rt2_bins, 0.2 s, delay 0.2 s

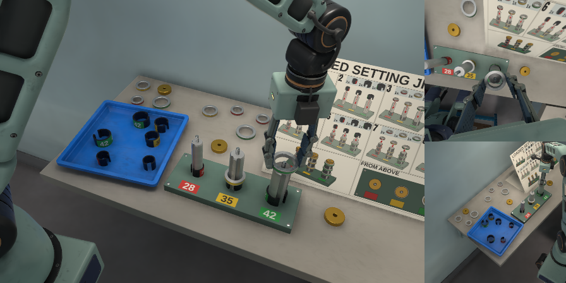R 359 -387 158, 0 -1 -100, 29 -96 1, 53. Base. Camera -133 -333 653, 70 14 -70, 22 -98 2

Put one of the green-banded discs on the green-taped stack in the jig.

0 128 128 127 128 128 128 174 128 128 128
